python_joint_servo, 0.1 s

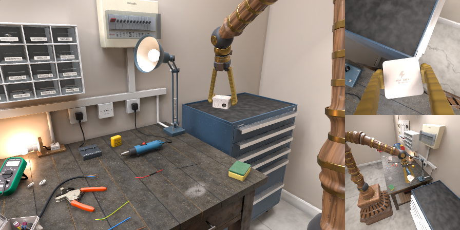R joints 16 6 112 -17 49 53, 684 -267 1108, 17 -28 -94, -86 -51 0, 94. Camera -90 569 1401, 78 -53 -32, -56 -83 0
arm.servo_j([0.283, 0.113, 1.948, -0.299, 0.851, 0.927])
arm.gripper.move(0.094)

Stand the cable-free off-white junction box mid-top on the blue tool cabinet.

arm.servo_j([0.340, 0.177, 1.883, -0.324, 0.836, 0.929])
arm.gripper.move(0.088)
